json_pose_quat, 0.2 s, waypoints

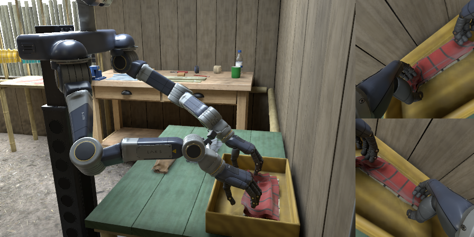R 656 -264 49, 17 9 -98, 98 8 17, 44, tips 15 17 124, 21 77 125, 4 76 125, -13 77 122, -28 78 109. L 661 -72 50, 17 -9 -98, -98 10 -18, 48, tips 15 -16 125, 21 -78 125, 4 -78 125, -12 -79 122, -27 -80 110. Base. Camera 681 -1103 580, -25 92 -30, 97 25 -2
{"right": {"position": [0.656, -0.264, 0.049], "rotation": [0.031, 0.672, 0.735, 0.090], "gripper": 0.044, "thumb": [0.015, 0.017, 0.124], "index": [0.021, 0.077, 0.125], "middle": [0.004, 0.076, 0.125], "ring": [-0.013, 0.077, 0.122], "little": [-0.028, 0.078, 0.109]}, "left": {"position": [0.661, -0.072, 0.050], "rotation": [0.033, -0.666, 0.739, -0.089], "gripper": 0.048, "thumb": [0.015, -0.016, 0.125], "index": [0.021, -0.078, 0.125], "middle": [0.004, -0.078, 0.125], "ring": [-0.012, -0.079, 0.122], "little": [-0.027, -0.080, 0.110]}, "base": [0.000, 0.000, 0.000]}

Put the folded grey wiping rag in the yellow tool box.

{"right": {"position": [0.647, -0.260, 0.078], "rotation": [0.030, 0.671, 0.736, 0.090], "gripper": 0.045, "thumb": [0.015, 0.016, 0.124]}, "left": {"position": [0.652, -0.067, 0.079], "rotation": [0.038, -0.665, 0.740, -0.094], "thumb": [0.015, -0.015, 0.125]}}
